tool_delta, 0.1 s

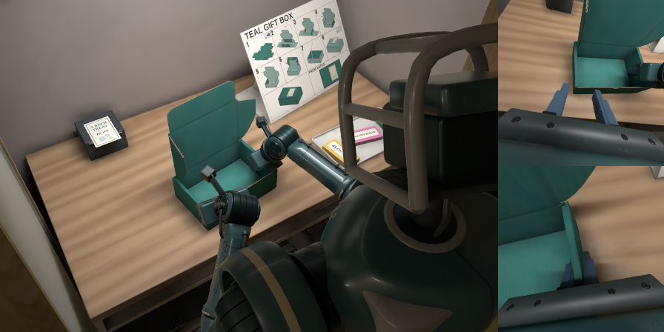R 22 974 927, -33 86 40, 77 0 64, 9. L -81 850 684, -32 70 63, 89 -1 46, 43. Base. Camera 1000, 0 73 69, 100 0 0

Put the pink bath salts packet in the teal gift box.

R522498519500502501499 L501501502500499500535 B500500500
